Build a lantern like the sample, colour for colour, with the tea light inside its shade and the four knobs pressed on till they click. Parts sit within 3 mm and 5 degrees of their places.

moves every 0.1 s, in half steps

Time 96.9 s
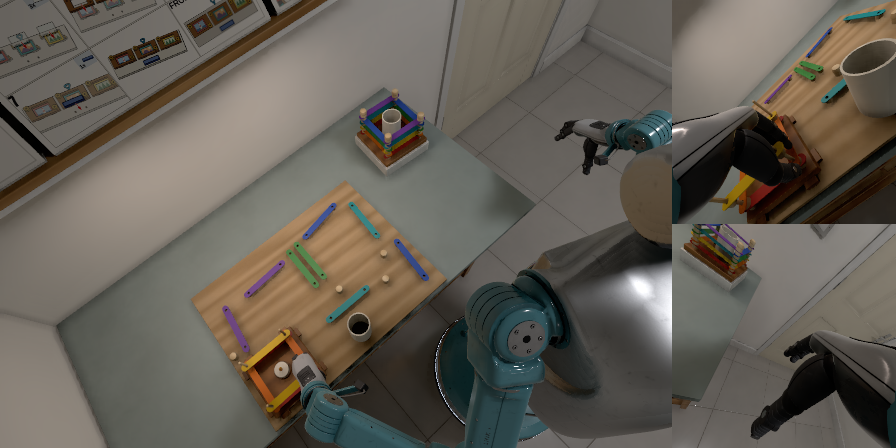C563 R626724407500600500469500595096t515488623i521606624m504606625e672722345 L454749278497600503563504422025t515473625i521433626m504434625e534701230

L500496500
L500490500
L500484500
L495474497
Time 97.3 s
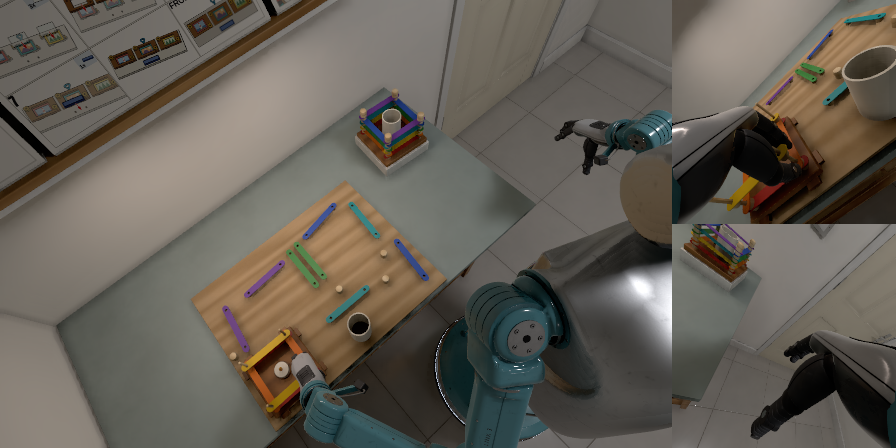C563 R626724407500600500469500595096t515488623i521606624m504606625e672722345 L454746278497600503563504422025t515473625i521433626m504434625e534701229

L491464492
L488466490
L486474489
L488486485
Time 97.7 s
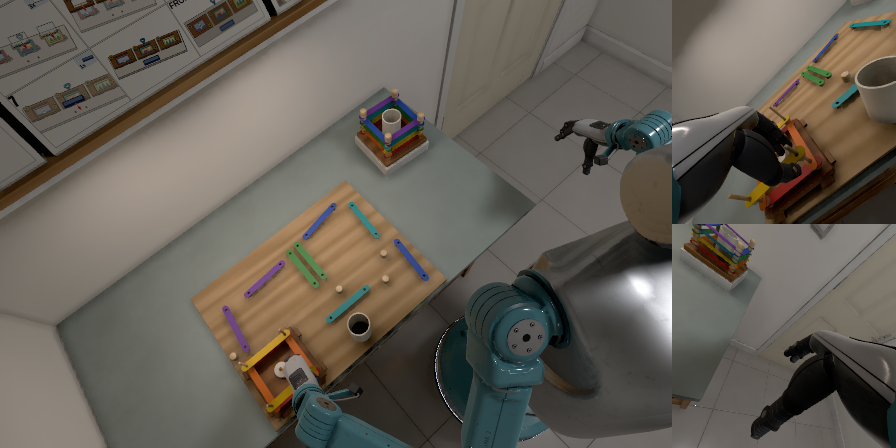C563 R626724407500600500469500595096t515488623i521606624m504606625e672722345 L451739276497600503563504422025t515473625i521433626m504434625e532698227

L493494481
L497500486
hold
hold
Lt500496500i500504500m500502500
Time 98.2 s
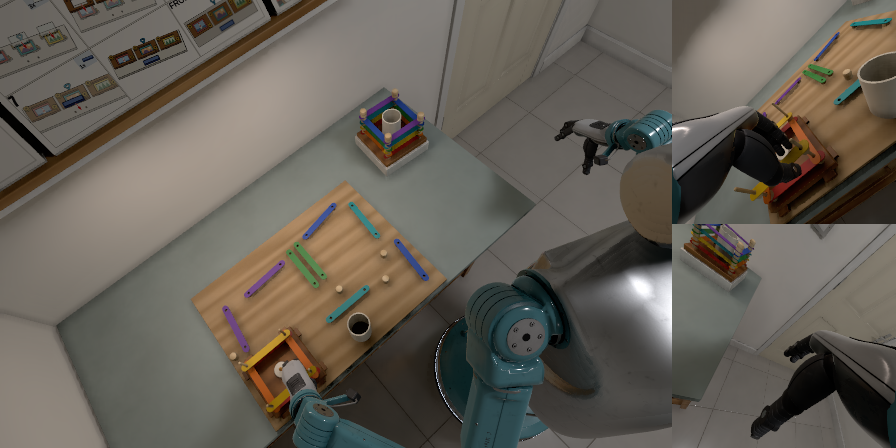C563 R626724407500600500469500595096t515488623i521606624m504606625e672722345 L450739274497600503563504422025t515473625i521433626m504434625e531697226

Lt500493500i500507500m500505500
Li500507500m500505500
Lt500494500i500507500m500505500
Lt500495500i500507500m500505500
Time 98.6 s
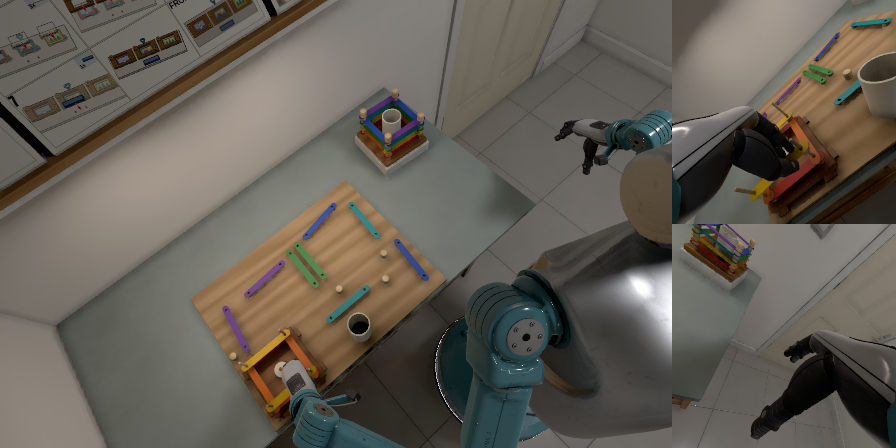C563 R626724407500600500469500595096t515488623i521606624m504606625e672722345 L450739274497600503563504422010t516465625i521440627m504440625e531697226

Lt499495500i500502499m500505500
Lt499494500m500505500
L501500498t500494500m500505500
Lm500505500
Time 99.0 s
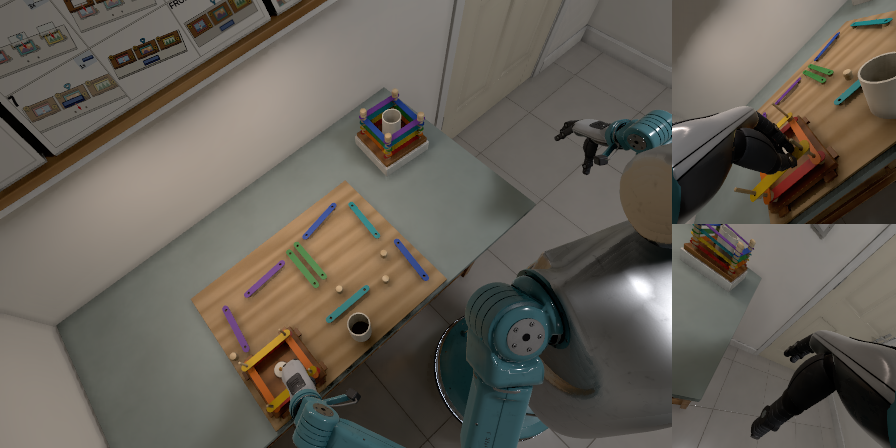C563 R626724407500600500469500595096t515488623i521606624m504606625e672722345 L450739274497600503563504422001t515459625i521440626m504446626e531697226

Lt500497499i500504499m500500499
Lt500494497i500507498m500500499
L500502500t501490496i500510497m500501499
L500506500498500499500t501490496i499511497m500503499
